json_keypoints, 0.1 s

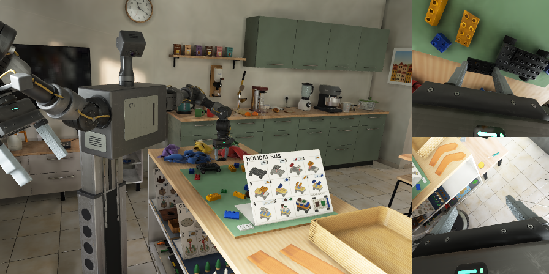R 456 -672 490, 49 27 -83, 40 -91 -6, 110. L 199 678 79, 1 1 -100, -57 -82 -1, 56. Base. Camera 975 -1013 702, -45 85 -26, 88 48 5
{"right": {"points": [397.3, -703.9, 589.9, 429.4, -612.3, 493.9, 482.0, -731.0, 486.3]}, "left": {"points": [198.3, 677.6, 198.6, 177.0, 646.9, 78.3, 220.8, 709.6, 78.9]}, "base": [0.0, 0.0, 0.000]}

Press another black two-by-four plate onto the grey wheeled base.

{"right": {"points": [397.8, -704.3, 589.6, 429.8, -612.7, 493.6, 482.4, -731.3, 486.0]}, "left": {"points": [170.4, 633.7, 198.5, 150.6, 608.1, 78.2, 191.6, 660.6, 78.7]}, "base": [-0.1, 0.0, 0.000]}
